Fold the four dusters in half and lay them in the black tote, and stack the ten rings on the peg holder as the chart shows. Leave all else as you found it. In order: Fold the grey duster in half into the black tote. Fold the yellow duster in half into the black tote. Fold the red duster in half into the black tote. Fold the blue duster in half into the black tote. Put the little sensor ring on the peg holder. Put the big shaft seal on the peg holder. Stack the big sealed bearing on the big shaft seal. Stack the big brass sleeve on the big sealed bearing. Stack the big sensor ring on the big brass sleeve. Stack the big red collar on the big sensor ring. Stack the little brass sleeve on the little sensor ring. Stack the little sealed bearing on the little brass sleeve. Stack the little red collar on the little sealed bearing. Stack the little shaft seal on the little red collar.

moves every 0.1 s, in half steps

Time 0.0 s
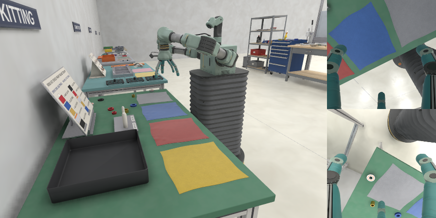C521 R494581672500600500525500403142t500418647i571541647m429541647e498541740 L497567571500600500475500597142t500582647i571459647m429459647e556523534

R503498500t500501500i499500500m501500500 L503498500t500499500i499500500m501500500
R502498499500498500500t500509500i492496500m508496500 L501500502500498500500t500491500i492505500m508505500
R497500497500492500500t500512500i490494500m510494500 L500504506500492500500t500488500i490506500m510506500
R493504492500486500500t500511500i491494500m509494500 L496508511500486500500t500489500i490506500m510506500
R489508488500480500500t500507499i491495499m509495499 L492512515500480500500t500492500i491505500m509505500
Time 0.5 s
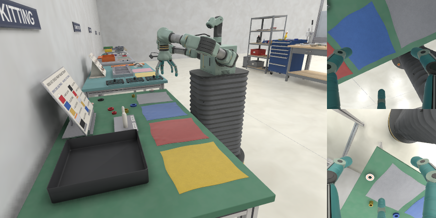C521 R493582672500600500529500404124t500430647i561535647m439535647e498540739 L497568572500600500471500596124t500570647i561465647m439465647e555524534

R487510482500472500500t500506500i491495500m509495500 L489518518500472500500t500494500i490506500m510506500
R483512478498466501500t500505500i491495500m509495500 L487524522500466500500t500495500i490505500m510505500
R480514477498464501500t500506500i490494500m510494500 L487526525500462500500t500495500i490505500m510505500
R479514476500462500500t500507500i490494500m510494500 L485526526498462501500t500493500i490506500m510506500
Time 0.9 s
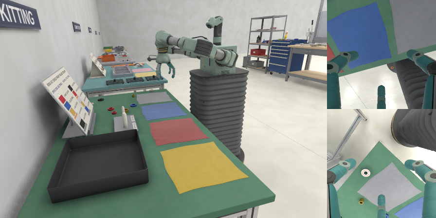C521 R489584668500600500548500412102t500437647i550529647m450529647e496541736 L494573576500600500452500588101t500563647i549471647m451471647e551527536

R479514476500460500500t500508500i490494500m510494500 L485526526498462501500t500492500i490506500m510506500
R480514475500460500500t500508500i490494500m510494500 L485528526500462500500t500492500i490506500m510506500
R480514477498462501500t500508500i490494500m510494500 L487528525500462500500t500492500i490506500m510506500
R479516476500462503500t500508500i490494500m510494500 L486528523500460500500t500491500i490506500m510506500
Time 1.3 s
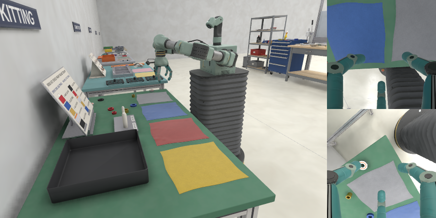C521 R485588663501600500568500427076t500448647i537522647m463522647e495540732 L491578580500600500432500573076t500553647i537478647m463478647e547531539

R479516476500462503500t500509500i490494500m510494500 L484526524501460502500t500491500i490506500m510506500
R480514475500462500500t500512500i495497500m505497500 L485528526501462502500t500489500i495503500m505503500
R480514475500462500500t500512500i496498500m504498500 L484526524498462501500t500488500i496502500m504502500
R480514477500460500500t500512500 L485528526500462500500i499501500m501501500
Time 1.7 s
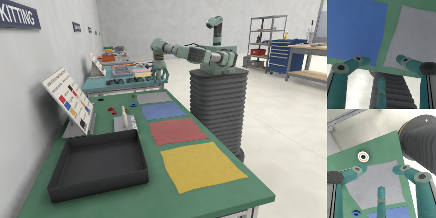C521 R481591658501600500584500446054t500461647i529517647m471517647e494540727 L488584585500600500416500554054t500539647i529483647m471483647e542536542

R480514477498460501500t500506499i489494497m511494497 L487526525500460500500t500493498i489506496m511506496
R480514477498462501500t500503500i499500500m501500500 L487528525500460500500t500496500i499500500m501500500
R480514475498462501500t500501500 L485526526498462501500t500492498i493504497m507504497
R480514475500462500500 L484528524500462500500t500499500i505498501m495498501
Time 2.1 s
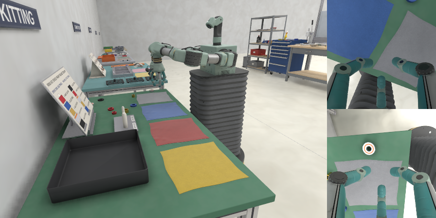C521 R477594654500600500595500469045t500468647i525515646m475515646e493541722 L484589589500600500405500531041t500531646i523486645m477486645e538541545

R479514476500462500500i502501500m498501500 L485526526500462500500i504498501m496498501e475534527
R479514476500462500500 L486528523500460500500t500502501
R479516476498460501500 L487528525498462501500
R479514476498460501500 L484526524498462501500
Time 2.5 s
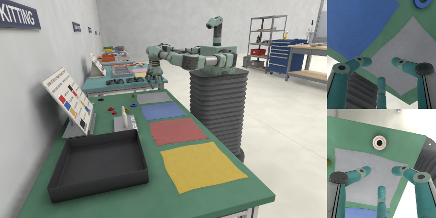C521 R472597649501600500600499494047t500468647i527516646m473516646e492541717 L481595594500600500400500506046t500531646i527485646m473485646e535546549

R483518478498464501500 L487528525500464500500
R486524478501470502500 L488534523501468502500
R490534479501476502500 L491540521501476502500
R494540481500482500500 L492548518500482500500
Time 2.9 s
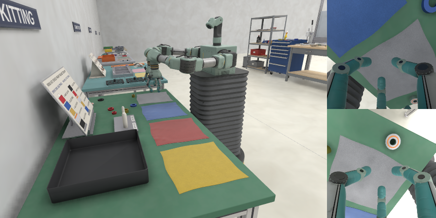C521 R469602645500600500599500515047t500468647i527516646m473516646e491543712 L478602598500600500401500485046t500531646i527484646m473484646e532552553

R498544486498488501500 L495548515500488500500
R501544489 L498546513
R503538492 L501538510
R505530496500500500500 L501528507
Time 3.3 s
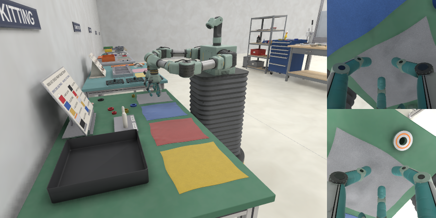C521 R469611642500600500598500520047t500468647i527516646m473516646e491548709 L477611600500600500402500480046t500531646i527484646m473484646e531558555

R503518497 L501518504
hold
hold
hold
hold
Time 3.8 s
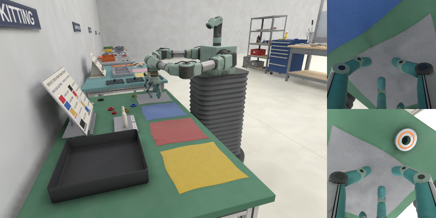C521 R469613642500600500598500520047t500468647i527516646m473516646e491550709 L477613601500600500402500480046t500531646i527484646m473484646e531560555

hold
R504494502 L504496502
L506494500
R504494502
hold
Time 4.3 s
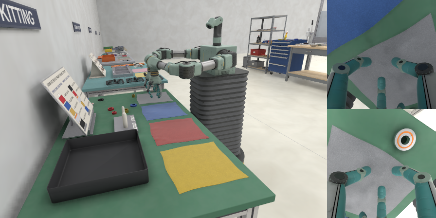C521 R469613642500600500598500520047t500468647i527516646m473516646e491549709 L478613601500600500402500480046t500531646i527484646m473484646e531560555

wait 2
R503500500 L501500502
R503504500 L501504502
R503510500 L501510502
R500512500 L501512502
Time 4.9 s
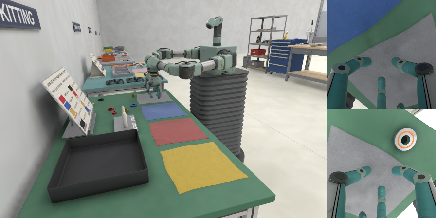C521 R469614642500600500598500520047t500468647i527516646m473516646e491550709 L477614601500600500402500480046t500531646i527484646m473484646e531560555

R500516500 L501516502
R502518499 L500518503
R502518499 L500518503
R500516497 L500516503
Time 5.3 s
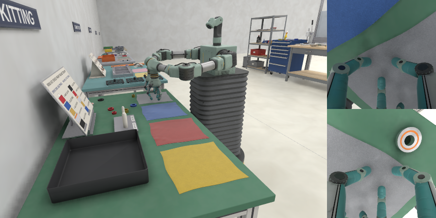C521 R469617642500600500598500520047t500468647i527516646m473516646e491552709 L477617601500600500402500480046t500531646i527484646m473484646e531563556

R500512497 L501514502
R502510499 L501512502
R503508500 L501508502
R501508502
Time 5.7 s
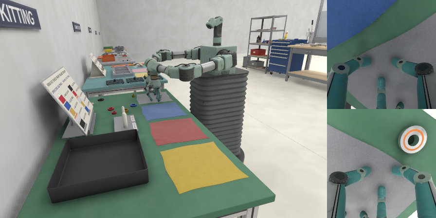C521 R468619641500600500598500520047t500468647i527516646m473516646e491554708 L477619601500600500402500480047t500531646i527484646m473484646e531564556

R501506502 L500506500
L500504500
R501504502t500501500i500500501 Lt500501500
Rm499500501 Li500500501m499500501
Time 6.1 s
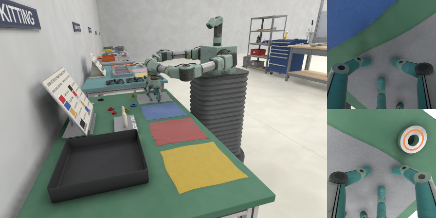C521 R468619641500600500598500520047t500468647i527516646m473516647e491554708 L477619601500600500402500480047t500532646i527484646m473484646e531564556

hold
L503502500
R501502502
Ri501500501
Li501500501
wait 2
Rt500505500i496497500m504497500 Lt500496500i496502500m504502500
Rm505497500 L501502502i495503500
Rt500505500i495497500 Lt500495500m505503500
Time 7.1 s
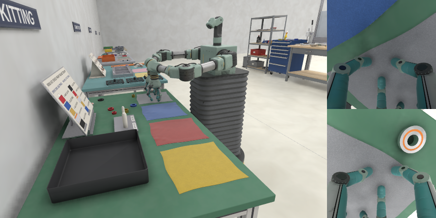C521 R469619641500600500598500520043t500472647i526515647m473515647e491554708 L477619601500600500402500480044t500529646i527485647m474485647e531564556

R500504500t500505500i495497500m506497500 Lt500496500i499500499
Rt500505500i499500500m505497500 Lt500496500i499500499m505503499
R502502499t500505500m506497499 Lt500496501m505503500
Rt500505500m506497499 Lt500496500
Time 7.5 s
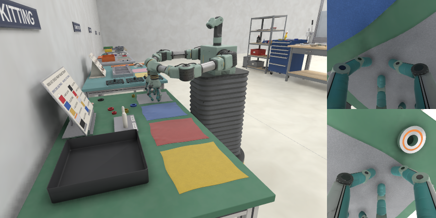C521 R468619641500600500598500520035t500478647i526515647m479512647e491553708 L477619602500600500402500480038t500524647i527485646m478487647e531564556

Rt500505500m506497499 Lt500495500m502502500
Rt500505500m505497500 L502502499498500501500t500494499m500501499
Rt500505500m504498500 Lt500495500
R502502499t500505500m504498500 L500502497t500495500
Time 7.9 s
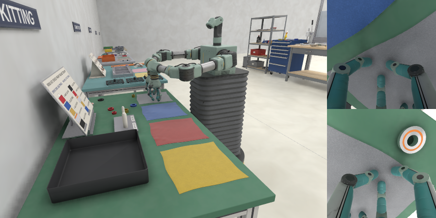C521 R468619641500600500598500520026t500485647i526515647m485509647e491553708 L477619602500600500402500480033t500518646i526485646m478486646e531564556

Rt500505500m504497500 Lt500495500
Rt500505500m504497500 Lt500495500i501500500m499501500
Rt500505500m504497500 L504504499t500495500
Rt500505500m505497500 Lt500494497i493504498m507504497
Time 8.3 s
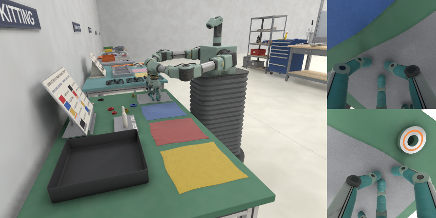C521 R468619641500600500598500520018t500491647i526516647m490506647e491553708 L476619601499600500402499480031t500515647i526485646m478487646e531564556

R503502500498500501500t500505500m505497500 Lt500484491i479512491m520511490
Rt500505500m505497500 Lt500476484i470518482m530517481
Rt500506499m506497499 L503498500t500480487i474515483m525514483
R501504502t500506499m506496499 Lt500486491i484509490m518511488
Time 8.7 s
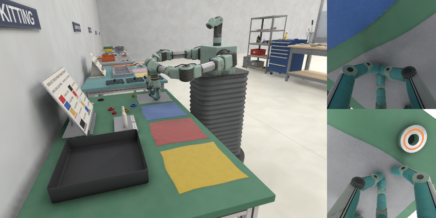C521 R468619641500600500598500520013t500495648i526515647m493505648e491553708 L477620601500600500402500480000t500502640i508495638m493494639e531564556

R501498502m507495499 L501498502t500508506i509495508m491497507
Rt500505498i496498499m505496497 Lt500506506i508496508m493498507
Rt500507496i494496498m508494495 Lt500503504i506497506m495498505
Rt500508496i494496498 Lt500499503i501500503m499500503
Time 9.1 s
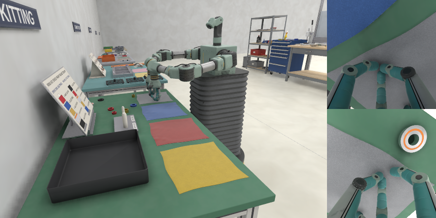C521 R468619641500600500598500520010t500496648i523513646m493505649e491553708 L477620601500600500402500480005t500505645i513492645m489493645e531564556

Lt500498502i499501502m501501502
Rt500509495i496498498m511492493 L503502500t500497501i498501501m502502501
R503500500t500519489i484491492m523485483 Lt500497500i497502500m503502500
R503502500t500527481i475486484m533479471 L503504497t500497500i496503500m504503500
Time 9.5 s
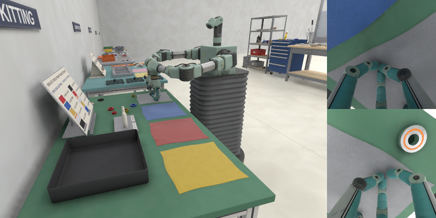C521 R468619641500600500598500520002t500498647i515508643m495506648e491553708 L477619601500600500402500480002t500503647i511493647m490494647e531564556

R505502496t500528479i477487484m534477467 L505504496t500500499i496503500
R505502493i484491489 L505504490i495503500m500501500
R505502490t500526481m533475468 L505504488t500500499i494503499
R506502489 L505504485i494503499
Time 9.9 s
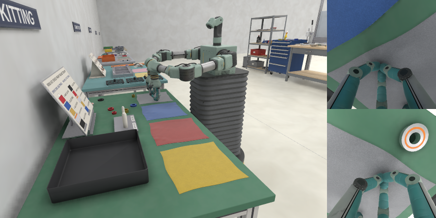C521 R468619640500600500598500520000t500500646i508505640m497508648e491553707 L477619601500600500402500480002t500504647i508495648m489495648e531564555

R507502486i484491489 L505504482t500499500i494504499m502500499
R507502483 L505504482i494504499
R508502482 L507504481i494505499
R508502482 L507506481t500490495i490508493m511506494
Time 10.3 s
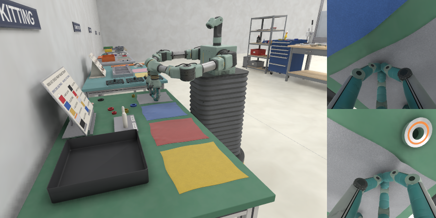C521 R469619638500600500598500520000t500500646i509504640m499509647e491554705 L478619599500600500402500480000t500506648i504495648m489494647e532563554

R507502483 L505506482t500480488i478514482m523513485
R507502486 L507504483t500472480i469520470m531517474
R506502489m530474469 L507504486t500472480i468521470m530517474
R505502490 L505504488
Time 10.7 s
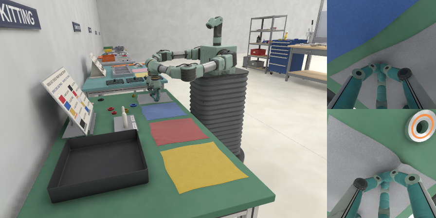C521 R470619636500600500598500520000t500500646i509504640m499510647e491554703 L478619596500600500402500480000t500504647i504495647m493496645e533563552

Li469521470
hold
R505502496
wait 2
R505498496t500523483i485493490m528476471 L503500495t500475483i471520473m527515477
R505494496t500501496i500502500m509487489 L503496495t500497495i491508490m508504492
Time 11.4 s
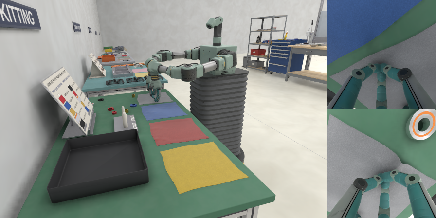C521 R470619636500600500598500520000t500500646i509504640m499510647e491554703 L478619596500600500402500480000t500504647i504495647m493496645e533563552

R505488496t500469503i527517507m475507501 L503490495t500530502i526488501m475485503
R503480497t500444501i542525507m457518501 L503482497t500550501i546476500m461477503
R501476502i538522504m453523501 L504478502m462478503
R503476503t500470498 L504476505t500529498i528484499m473484499
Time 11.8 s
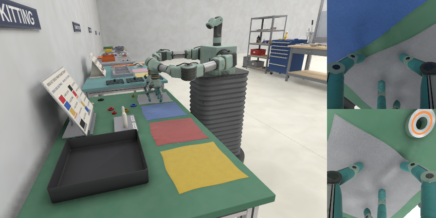C521 R470616635500600500598500520088t500447648i547527647m458525648e491552702 L479617595500600500402500480084t500551648i544475648m458476648e534562551

R502480506t500489498 L503480503t500512498i512493498
R504486505i503502500 L503484503
R502492506 L504492502
hold
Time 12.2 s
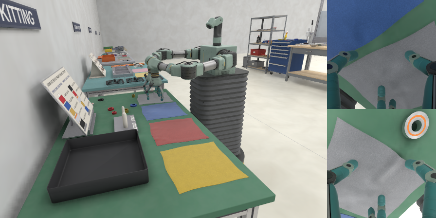C521 R470614636500600500598500520103t500440647i552530647m449530647e491550703 L479614595500600500402500480103t500560647i551470647m449470647e533560551

R502496506
R505496506 L504498502
R505496506
R505498506 L505498503
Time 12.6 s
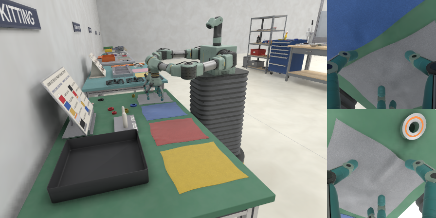C521 R470614636500600500598500520103t500440646i552530647m448530647e491550704 L479614595500600500402500480103t500560647i552470647m449470647e533560551

R502498506
R502498506 L506496500
R502498506 L504496502
R505498506 L504496502
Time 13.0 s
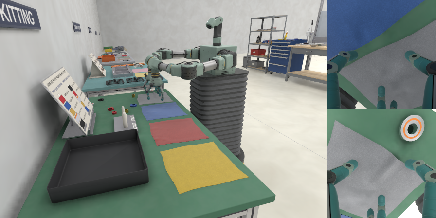C521 R471614637500600500598500520103t500440646i552530647m448530647e491550705 L479614596500600500402500480103t500560647i552470647m449470647e534560551

R505498506 L504498502
R502498506 L504498502
R502498506 L504498502
R502498506 L504498502
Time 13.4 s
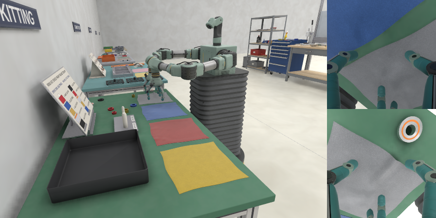C521 R471614638500600500598500520103t500440646i552530647m448530647e491550706 L480614596500600500402500480103t500560647i552470647m449470647e534560551

R505496506 L504498502
R504496507 L504498502
L504496502
R502498506 L505496503
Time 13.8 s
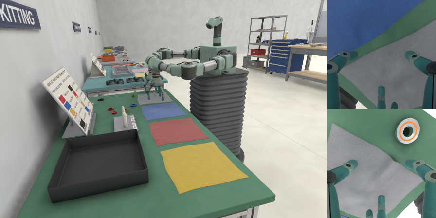C521 R471614639500600500598500520103t500440646i552530647m448530647e491550707 L480614596500600500402500480103t500560647i552470647m449470647e534560551

R504498505
R505498506 L504498502
R504498505
R504500505 L504500502
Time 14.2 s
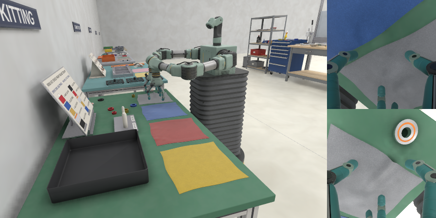C521 R471614640500600500598500520103t500440646i552530647m448530647e491550708 L480614596500600500402500480103t500560647i552470647m449470647e534560550

R503502503 L504502502
R503504503 L504504502
R503506503 L503506500
R503508503 L503508500
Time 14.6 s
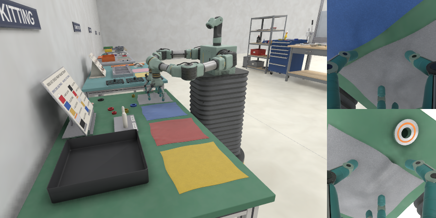C521 R471615640500600500598500520103t500440646i552530647m448530647e491551708 L481616596500600500402500480103t500560647i552470647m449470647e534561550

R501508502 L503506500
R501506502 L503506500
hold
R503500500 L503502500
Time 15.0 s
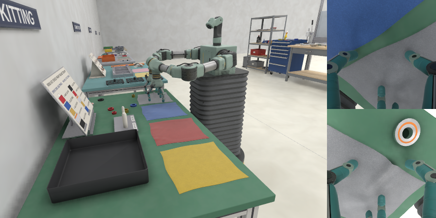C521 R471617640500600500598500520103t500440646i552530647m448530647e491552708 L481617596500600500402500480103t500560647i552470647m449470647e534562550

hold
hold
L501498502
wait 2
R501500502 L501500502
R501504502 L501502502
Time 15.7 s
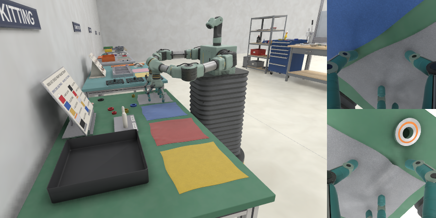C521 R471617640500600500598500520103t500440646i552530647m448530647e491552708 L481618596500600500402500480103t500560647i552470647m449470647e534562550

R501508502 L503506503
R501510502 L501508504
R503510500 L501510504
R504510502 L501510504
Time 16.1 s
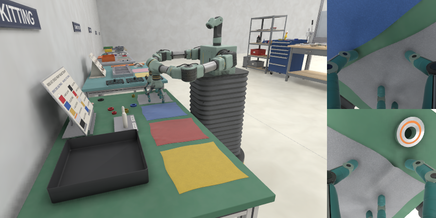C521 R471619640500600500598500520103t500440646i552530647m448530646e491553708 L480619597500600500402500480103t500560647i552470647m449470647e534563551

R503510503 L502510506
R503512503
R501510502 L501508504m498500500
R501508502 L500506503
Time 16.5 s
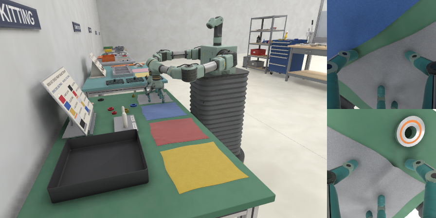C521 R471619640500600500598500520103t500440646i552529646m448530646e491554708 L481619597500600501402500480103t500560647i552470646m450470646e534564551

R503506503 Lm497500500
R503506503
Ri499501500 L503504503m496501501
Lm495501501
Rm500501501
Lt500501499
Rm500501501 Lm494501500
hold
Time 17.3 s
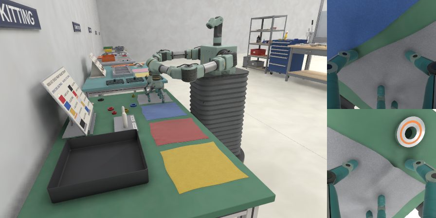C521 R471619640500600499598500520103t500440646i552530646m448530647e491554708 L481619597500600501402500480103t500561646i552470647m450470646e534564551

Lm493501500
Ri500501501 Lt500499500
hold
Lm492500500
R503506503
hold
Rt500508500i493496500m507496500 Lt500491501i493504500m506505501
Rt500512500i490494500m510494500 Lt500487501i489506500m510507500
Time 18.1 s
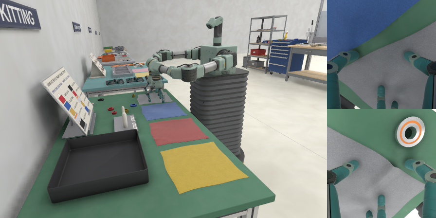C521 R471619640500600500598500520099t500445647i551529647m449529647e491554708 L481619597500600501402500480096t500555647i549472647m451471647e534564551

Li489506500
R501504502t500506500i489494500m500501500 Li490506500m510507500
Rt500504500i489494500 Lt500495500i490506500m499501500
R500506500t500505500i489494500 Lt500493499i490506500
